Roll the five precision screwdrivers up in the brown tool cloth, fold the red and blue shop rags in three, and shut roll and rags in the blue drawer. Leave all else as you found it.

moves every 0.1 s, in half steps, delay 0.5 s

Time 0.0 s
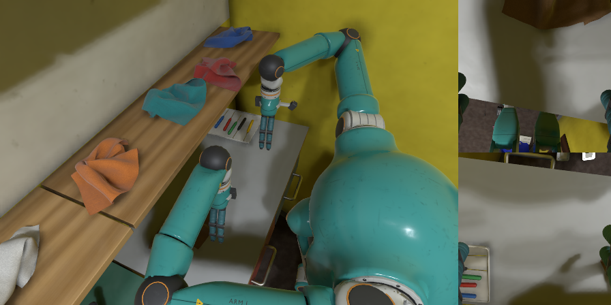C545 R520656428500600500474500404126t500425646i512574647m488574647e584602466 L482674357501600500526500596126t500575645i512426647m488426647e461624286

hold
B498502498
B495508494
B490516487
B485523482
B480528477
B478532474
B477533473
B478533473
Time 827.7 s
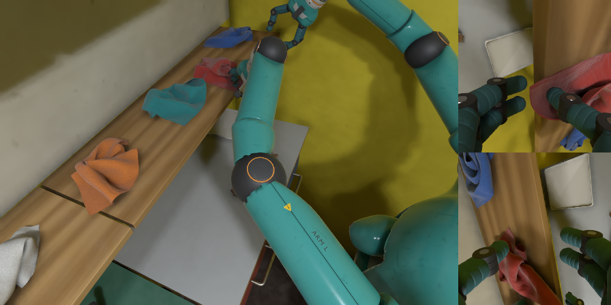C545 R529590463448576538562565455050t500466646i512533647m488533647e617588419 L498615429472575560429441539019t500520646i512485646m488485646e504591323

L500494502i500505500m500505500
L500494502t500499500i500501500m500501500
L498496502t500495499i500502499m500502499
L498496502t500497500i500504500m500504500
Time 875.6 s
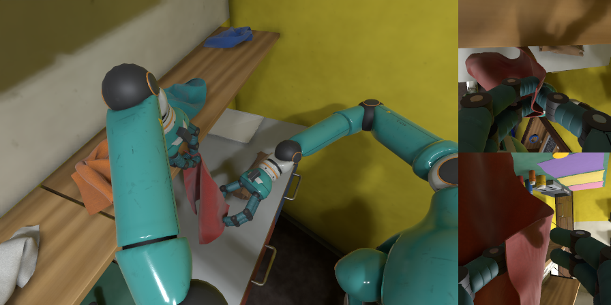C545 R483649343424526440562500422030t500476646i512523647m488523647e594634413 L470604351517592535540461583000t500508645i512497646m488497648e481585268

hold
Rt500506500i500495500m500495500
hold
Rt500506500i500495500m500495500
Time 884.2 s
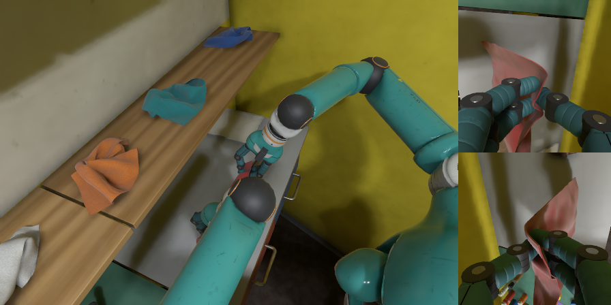C545 R497639370452587511580548464000t500497646i512503646m488505647e582598410 L476639323459588524420452537000t500507645i512497646m488498648e471592241

hold
hold
hold
hold
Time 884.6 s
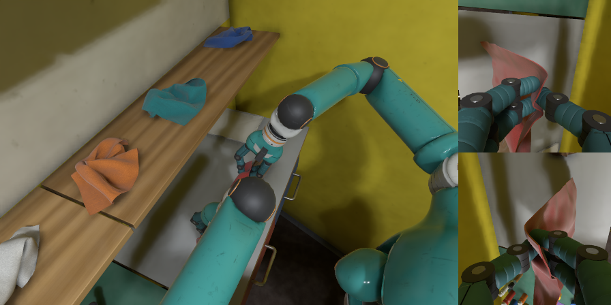C545 R497639370452587511580548464000t500497646i512503646m488505647e582598410 L476639323459588524420452537000t500507645i512497646m488498648e471592241

hold
hold
hold
hold
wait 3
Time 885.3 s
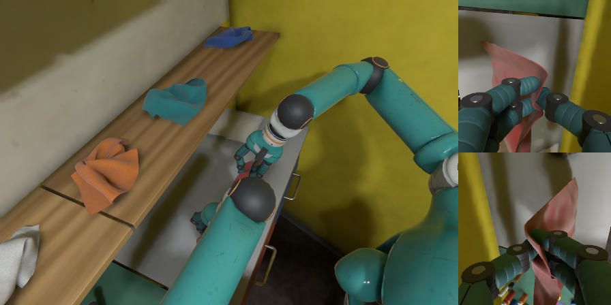C545 R497639370452587511580548464000t500497646i512503646m488505647e582598410 L476639323459588524420452537000t500507645i512497646m488498648e471592241

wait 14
R499510504501500504500 L498512498503500505500
R501524506504500511500 L497524495506500511500
R503538509508500515500 L495538493507500517500
R502542512509500520500 L493542493509500520500
R490540515510500524500 L484540501511500522500
R475532514510500526500 L472532510512500524500
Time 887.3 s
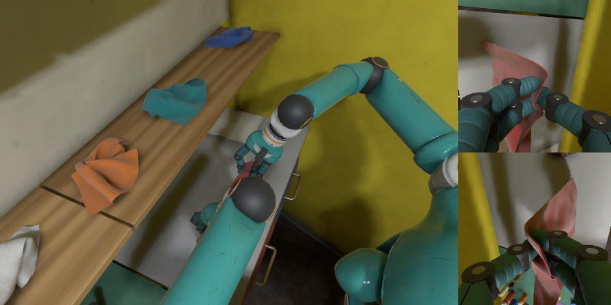C545 R497639370452587511580548464000t500497646i512503646m488505647e582598410 L476639323459588524420452537000t500507645i512497646m488498648e471592241

R467526517510500524500 L465526515510500524500
R463522518509500520500 L461522516509500520500
R461518518508502515500 L459516518507500517500
R458516520506502513500 L459516518506500513500e499512504
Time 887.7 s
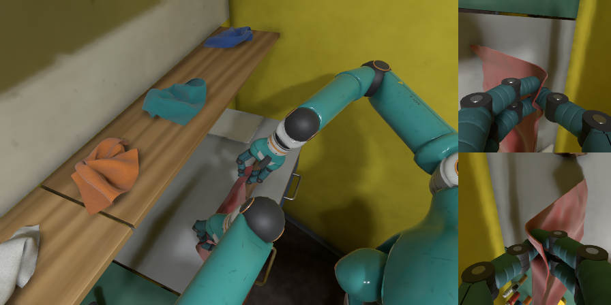C545 R497646372443581515574558466000t500497646i512503646m488505647e586603412 L474646322449581529426442534000t500507645i512497646m488498648e470596239

R458516520506500511500 L459516518506500511500
R460518520504500511500 L461518518506500511500
R463524518504500511500 L461524516505498509500
R463526518505500509500 L461524518503500509500
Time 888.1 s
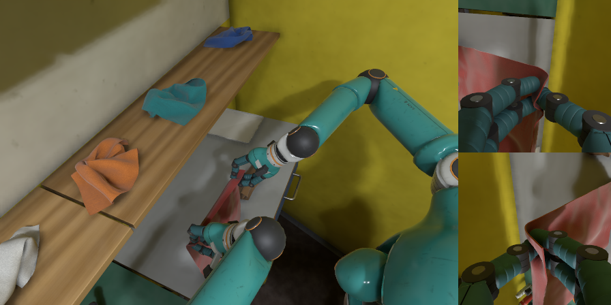C545 R490651375430569520563572471000t500497646i512503646m488506648e587609413 L467651325437569535437428529000t500507645i512497646m488498648e469601240

R463526518503500509500 L463526516503500509500
R463526518503500509500 L463528516505500507500
R465528517503500507500 L463528516503500507500
R465528517503500505500 L465528517501500504500
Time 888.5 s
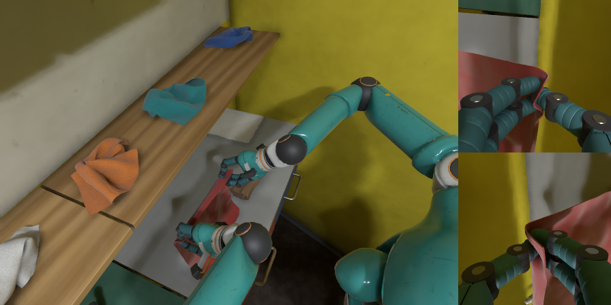C545 R481655379425562523556578474000t500497646i512503646m488506648e583615412 L459655329431562537444421526000t500507645i512497646m488498648e468605241

R467528517 L467528515e501512508
R467532515498500500500 L467532515
R467532515498500498500 L467532515500500498500
R467532515499500496500 L467534515499500496500
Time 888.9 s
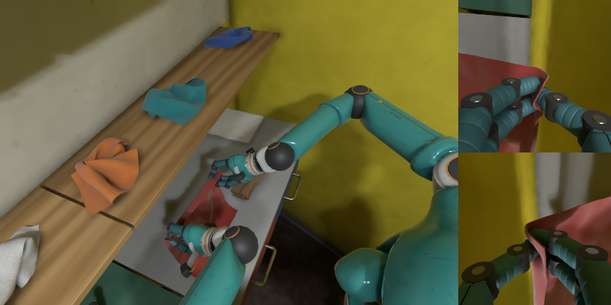C545 R473660383421556525551582476000t500497646i512503646m488506648e580621411 L450660333427557539448418523000t500507645i512497646m488498648e468610242

R467530515 L467530515499500496500
R467530515498500498500 L468532513
R469534515498500498500 L470534513498500498500
R470534513498500498500 L470534513499500496500
